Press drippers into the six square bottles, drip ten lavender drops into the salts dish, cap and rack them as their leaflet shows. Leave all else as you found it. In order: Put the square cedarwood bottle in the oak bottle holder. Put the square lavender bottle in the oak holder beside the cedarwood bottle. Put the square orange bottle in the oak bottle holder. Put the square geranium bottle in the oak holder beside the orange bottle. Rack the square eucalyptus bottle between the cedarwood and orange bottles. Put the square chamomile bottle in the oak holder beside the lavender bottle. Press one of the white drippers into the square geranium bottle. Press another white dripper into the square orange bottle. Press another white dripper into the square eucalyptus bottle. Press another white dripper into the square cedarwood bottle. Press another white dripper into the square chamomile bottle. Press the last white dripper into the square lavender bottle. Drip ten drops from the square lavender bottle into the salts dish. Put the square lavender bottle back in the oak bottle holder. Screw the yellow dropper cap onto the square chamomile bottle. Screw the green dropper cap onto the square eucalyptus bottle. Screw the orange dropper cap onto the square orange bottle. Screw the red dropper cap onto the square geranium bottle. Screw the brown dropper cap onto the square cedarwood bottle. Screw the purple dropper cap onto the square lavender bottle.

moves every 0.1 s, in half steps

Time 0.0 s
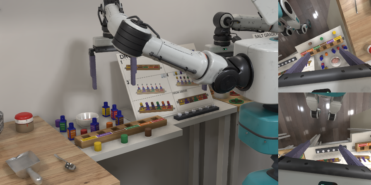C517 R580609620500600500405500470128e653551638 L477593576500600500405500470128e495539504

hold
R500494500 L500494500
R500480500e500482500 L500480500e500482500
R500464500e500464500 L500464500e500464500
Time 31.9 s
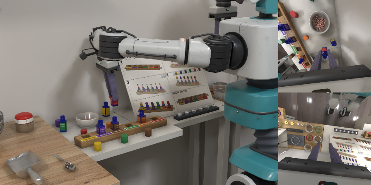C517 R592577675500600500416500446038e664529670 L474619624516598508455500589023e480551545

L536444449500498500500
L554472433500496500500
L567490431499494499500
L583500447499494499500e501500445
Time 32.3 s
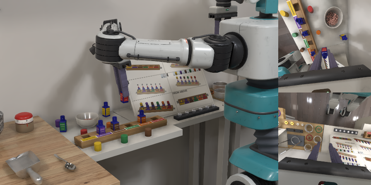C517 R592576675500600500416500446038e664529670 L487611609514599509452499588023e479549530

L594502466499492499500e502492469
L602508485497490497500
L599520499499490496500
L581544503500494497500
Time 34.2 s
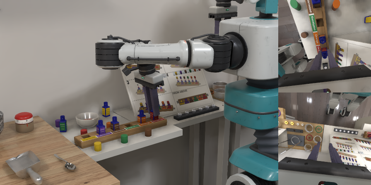C517 R592576675500600500416500446038e664529670 L514631607514598510444500583023e478554530

hold
hold
hold
L500500500500502500514
hold
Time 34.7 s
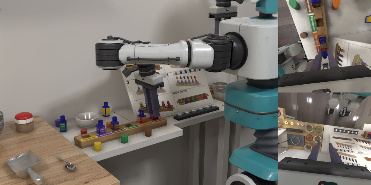C517 R592576675500600500416500446038e664529670 L514632607514598510445500583023e478555530

hold
hold
hold
hold
L500488500
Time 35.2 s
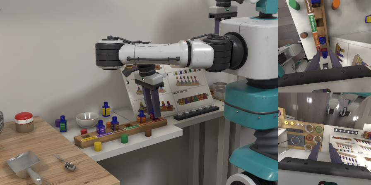C517 R592576675500600500416500446038e664529670 L514632607514598510445500583037e478555530

L500468500
L487452499500494500500e501478490
L463444495500486500500
L435454489499480499500
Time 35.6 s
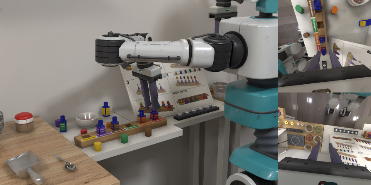C517 R592576675500600500416500446038e664528670 L510622606514598511441500580037e479551527

L414480488499472499500
L402496488500468500500
L399500486500468500500
L399500486499468501500
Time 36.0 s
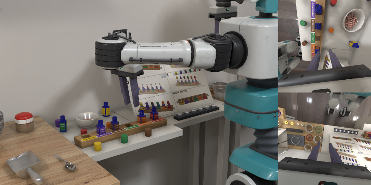C517 R592577675500600500416500446038e665528670 L490619603512598513424501565037e480552519

L399502486499468501500
L399502486500468503500
L399500486500466503500e503496491
L399500486501466501500e500494500
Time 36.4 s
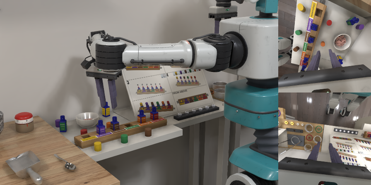C517 R592577675500600500416500446038e665529670 L467619600508598515410501544037e480552517

L401500487500468500500e499494510
L401500487499468501500e497496517
L398500487500468503500
L399502486500468503500
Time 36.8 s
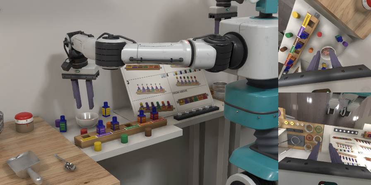C517 R592577675500600500416500446038e664529670 L445619597505598517402501521037e479552520

L402504486500468503500
L416510488500472503500
L441516492500480503500
L465514496500488503500
